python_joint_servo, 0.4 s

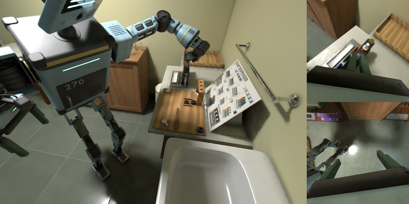R joints 120 70 -67 134 -73 99 -162, 363 -273 296, 10 12 -99, 75 -66 -1, 110. L joints -1 109 -7 76 88 -96 -38, 265 744 180, -64 34 -69, 46 89 1, 11. Torso joints 399. Base. Camera 823 -210 657, -54 54 -64, 72 70 -1
right.servo_j([2.098, 1.222, -1.163, 2.339, -1.277, 1.726, -2.831])
right.gripper.move(0.110)
left.servo_j([-0.014, 1.910, -0.120, 1.335, 1.530, -1.681, -0.663])
left.gripper.move(0.011)
torso.move(0.399)
base.move(0.000, 0.000, 0.000)

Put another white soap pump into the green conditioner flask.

right.servo_j([2.098, 1.219, -1.164, 2.338, -1.278, 1.727, -2.828])
left.servo_j([-0.041, 1.907, -0.105, 1.329, 1.530, -1.672, -0.660])
left.gripper.move(0.007)
